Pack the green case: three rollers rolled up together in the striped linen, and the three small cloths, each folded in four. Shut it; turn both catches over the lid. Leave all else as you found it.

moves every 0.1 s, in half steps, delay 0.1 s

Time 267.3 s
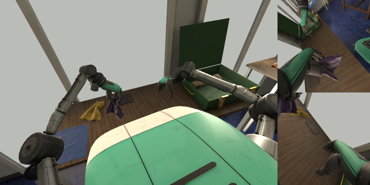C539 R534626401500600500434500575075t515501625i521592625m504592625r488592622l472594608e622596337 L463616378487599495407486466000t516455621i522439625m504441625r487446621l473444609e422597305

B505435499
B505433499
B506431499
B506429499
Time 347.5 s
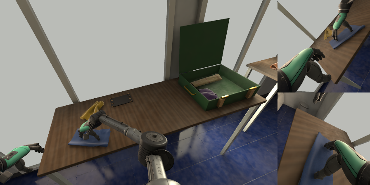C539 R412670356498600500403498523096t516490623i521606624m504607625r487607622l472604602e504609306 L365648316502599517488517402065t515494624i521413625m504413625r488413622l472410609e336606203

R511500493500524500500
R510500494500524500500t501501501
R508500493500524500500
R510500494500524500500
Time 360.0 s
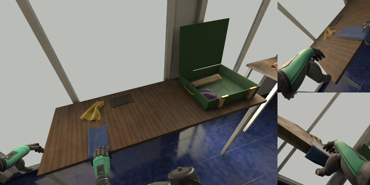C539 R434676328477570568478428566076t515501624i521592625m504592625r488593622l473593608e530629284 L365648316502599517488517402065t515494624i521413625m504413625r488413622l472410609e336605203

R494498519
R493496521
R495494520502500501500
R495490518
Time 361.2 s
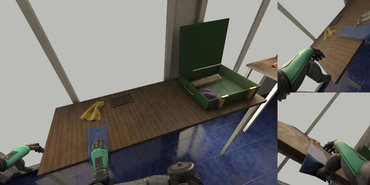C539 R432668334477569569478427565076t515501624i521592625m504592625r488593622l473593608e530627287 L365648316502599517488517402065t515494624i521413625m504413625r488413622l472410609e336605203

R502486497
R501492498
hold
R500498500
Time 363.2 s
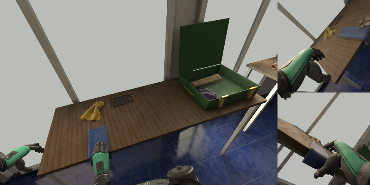C539 R432675331477569569479427565095t515491624i521601626m504602625r487603622l472601604e529629285 L365648316502599517488517402065t515494624i521413625m504413625r488413622l472410609e336605203

R503510495
R502508497
hold
hold
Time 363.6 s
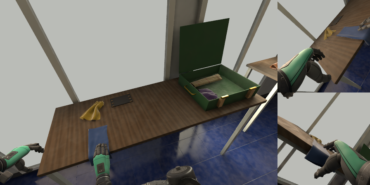C539 R433676330477569569479427565095t515491624i521601626m504602625r487603622l472601604e529629285 L365648316502599517488517402065t515494624i521413625m504413625r488413622l472410609e336605203

hold
R500502500
R500506500
R501510498
R500512500
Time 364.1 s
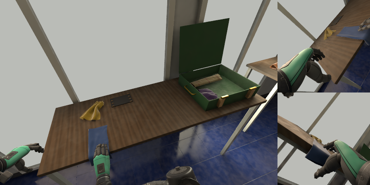C539 R433678330477569569479427565095t515491624i521601626m504602625r487603622l472601604e529630284 L365648316502599517488517402065t515494624i521413625m504413625r488413622l472410609e336605203

R499510502
R497508505
R497504510
R496502511
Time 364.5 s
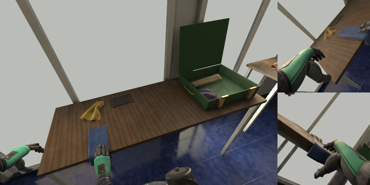C539 R433679330477569569479427565095t515491624i521601626m504602625r487603622l472601604e528630284 L365648316502599517488517402065t515494624i521413625m504413625r488413622l472410609e336605203

R496498511
R497494510
R499490506
R501486503
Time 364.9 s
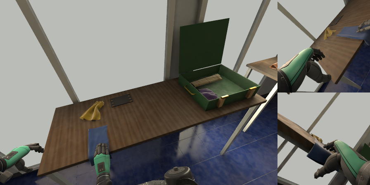C539 R432679332477569569479427565095t515491624i521601626m504602625r487603622l472601604e527630285 L365648316502599517488517402065t515494624i521413625m504413625r488413622l472410609e336605203

R502486501
R500488500
R500492500
R500494500
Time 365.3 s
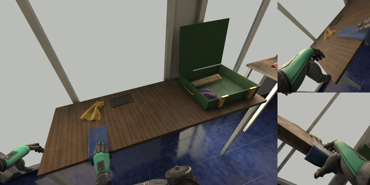C539 R432677333477569569479427565095t515491624i521601626m504602625r487603622l472601604e528629285 L365648316502599517488517402065t515494624i521413625m504413625r488413622l472410609e336605203

hold
R500498500
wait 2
R501498498504500500500t500506500i500498499m500495500r500495500l500496502
R500498496508500502500i500494499
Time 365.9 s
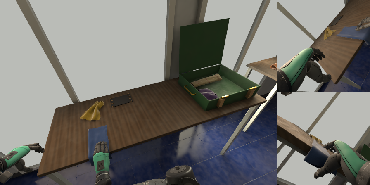C539 R432676333477569569479427565095t515491624i521601626m504602625r487603622l472601604e528629285 L365648316502599517488517402065t515494624i521413625m504413625r488413622l472410609e336605203

R501500494510500503500t500505500i500495499m500495500r500495500
R502500492513500505500t500503500i500502499m500499500r500496500l500497501
R502502492516500504500t500513501i500501501m500495500l500498501
R503500490516500504500t500503500i500499500m500499500e489506498
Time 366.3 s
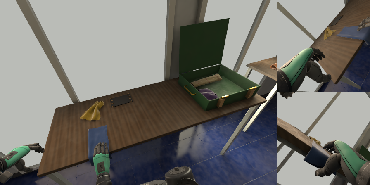C539 R432676332475563573480423560083t515498624i521596626m504597625r488596622l472597606e528630284 L365648316502599517488517402065t515494624i521413625m504413625r488413622l472410609e336605203

R504500493516500504500t500508501i500493500m500498500
R504498493515500506500t500495499i500499499
R502502492513500505500
R502500492511500504500
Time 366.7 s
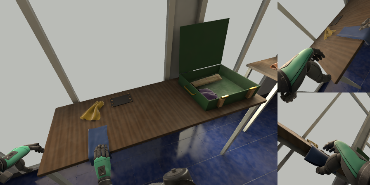C539 R433676331473554580483416551073t515505625i521592626m504594625r488595622l472596607e526631284 L365648316502599517488517402065t515494624i521413625m504413625r488413622l472410609e336605203

R500500496510500503500
R501500498508500502500t500499500
R501500498
hold
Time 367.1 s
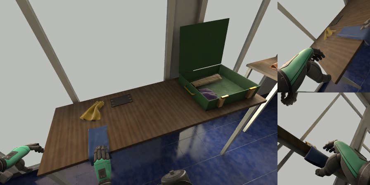C539 R433675330472547584485412545079t515500624i521594626m504594625r488595622l472596607e524632283 L365648316502599517488517402065t515494624i521413625m504413625r488413622l472410609e336605203

hold
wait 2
R499502502
R497504505502500501500
R497506510
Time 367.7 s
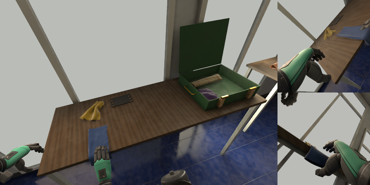C539 R433676330472547584485412545080t515499624i521594626m504594625r488595622l472596607e524633283 L365648316502599517488517402065t515494624i521413625m504413625r488413622l472410609e336605203

R496504511
R497502514502500501500
R496500516
R497500514
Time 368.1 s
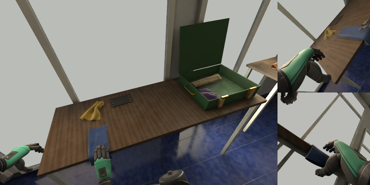C539 R432677333471545584486411543080t515499624i521594626m504594625r488595622l472596607e522633283 L365648316502599517488517402065t515494624i521413625m504413625r488413622l472410609e336605203

R496500511
R497500510
hold
hold
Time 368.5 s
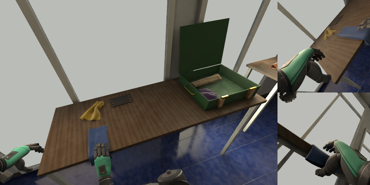C539 R431677335471545584486411543080t515499624i521594626m504594625r488595622l472596607e521633283 L365648316502599517488517402065t515494624i521413625m504413625r488413622l472410609e336605203

R500500500
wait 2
R500496500
R500492500
R500488500
R501486498
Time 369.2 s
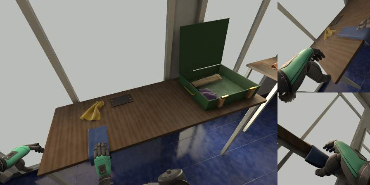C539 R431676335471546584486411543080t515499624i521594626m504594625r488595622l472596607e522633283 L365648316502599517488517402065t515494624i521413625m504413625r488413622l472410609e336605203

R502484497
R502484497
R501484494
R502486492
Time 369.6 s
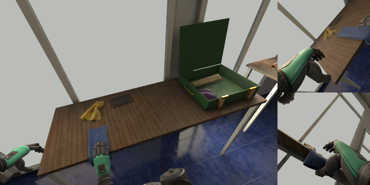C539 R431672334471546584486411543080t515499624i521594626m504594625r488595622l472596607e524632284 L365648316502599517488517402065t515494624i521413625m504413625r488413622l472410609e336605203

R503488490
R504490489
R504488489
R503488490e506494506
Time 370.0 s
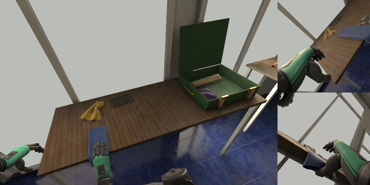C539 R432670332471546584486411543080t515499624i521594626m504594625r488595622l472596607e526631284 L365648316502599517488517402065t515494624i521413625m504413625r488413622l472410609e336605203

R502486492498500499500
R502486492
R502486492
R504486493498500499500
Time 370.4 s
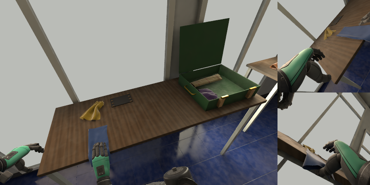C539 R433668330472546584486411544080t515499624i521594626m504594625r488595622l472596607e527630285 L365648316502599517488517402065t515494624i521413625m504413625r488413622l472410609e336605203

R503484495
R500484496497500498500
R499484497
R501486498496500500500
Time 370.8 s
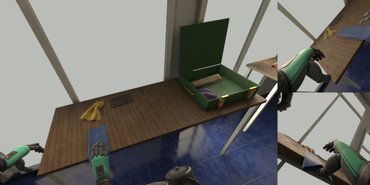C539 R433665329472548583485412546080t515499624i521594626m504594625r488595622l472596607e528630285 L365648316502599517488517402065t515494624i521413625m504413625r488413622l472410609e336605203

R501490498
R501492498498500499500
hold
hold
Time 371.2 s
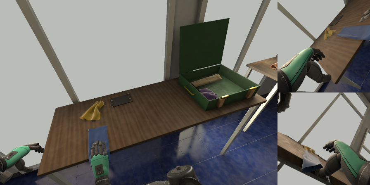C539 R433663329472550582484413547080t515499624i521594626m504594625r488595622l472596607e530629285 L365648316502599517488517402065t515494624i521413625m504413625r488413622l472410609e336605203

hold
R500500500498500499500t500507500i500496500m500495500r500495500l500496502
R498502499
R501504498t500506500i500496500m500495500r500495500l500496501
R502504497497500501500t500506500i500496500m500495500r500495500l500496501
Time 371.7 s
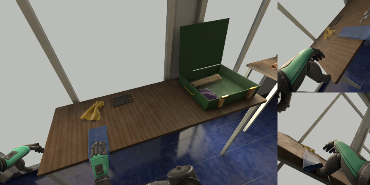C539 R433664329473551582484414548069t515506624i521590626m504589625r488590622l472591608e530629285 L365648316502599517488517402065t515494624i521413625m504413625r488413622l472410609e336605203

R502504497t500506500i500496500m500495500r500495500l500493501
R499504497t500505500i500496500m500495500r500495500l500493501
R499506497498500499500t500505500i500496500m500495500r500495500l500494500
R502506497t500504500i500496500m500495500r500495500l500496500
